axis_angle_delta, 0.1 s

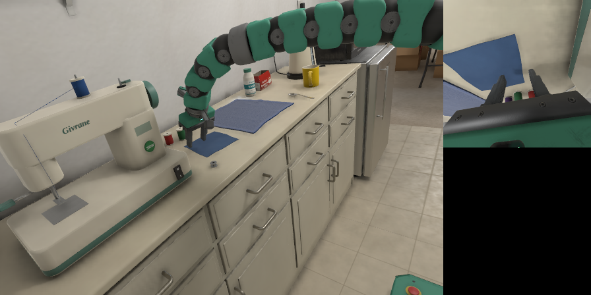R 839 223 903, 39 -7 -92, 19 98 0, 48. Camera 190 771 1268, 63 -64 -44, -76 -62 -18

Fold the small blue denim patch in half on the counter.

position: 0.8 -0.5 -1.3; rotation: 0.07 -1.00 0.03 0.3
